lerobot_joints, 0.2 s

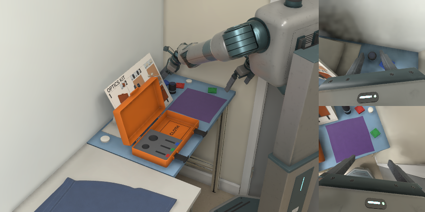R joints -12 -2 -24 135 -15 -101 15, 401 -117 143, 42 0 -91, 0 -100 0, 128. L joints 55 -5 -72 29 16 -68 96, 797 127 52, 40 43 -81, 73 -68 0, 60. Torso joints 942. Base. Camera -927 1266 1337, 68 -45 -58, -56 -83 0
{"right_j1.pos": -11.6, "right_j2.pos": -1.6, "right_j3.pos": -23.8, "right_j4.pos": 135.5, "right_j5.pos": -15.4, "right_j6.pos": -101.5, "right_j7.pos": 15.3, "right_grip.pos": 100, "left_j1.pos": 54.8, "left_j2.pos": -5.0, "left_j3.pos": -71.8, "left_j4.pos": 28.9, "left_j5.pos": 15.8, "left_j6.pos": -68.5, "left_j7.pos": 96.2, "left_grip.pos": 47, "t1.pos": 941.7, "forward.pos": 0.0, "left.pos": 0.0, "turn_left.pos": 0.0}

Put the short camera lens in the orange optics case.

{"right_j1.pos": -11.6, "right_j2.pos": -1.6, "right_j3.pos": -23.8, "right_j4.pos": 135.5, "right_j5.pos": -15.4, "right_j6.pos": -101.4, "right_j7.pos": 15.3, "right_grip.pos": 100, "left_j1.pos": 54.7, "left_j2.pos": -5.6, "left_j3.pos": -71.8, "left_j4.pos": 27.4, "left_j5.pos": 15.6, "left_j6.pos": -67.3, "left_j7.pos": 96.2, "left_grip.pos": 47, "t1.pos": 941.7, "forward.pos": 0.0, "left.pos": 0.0, "turn_left.pos": 0.0}
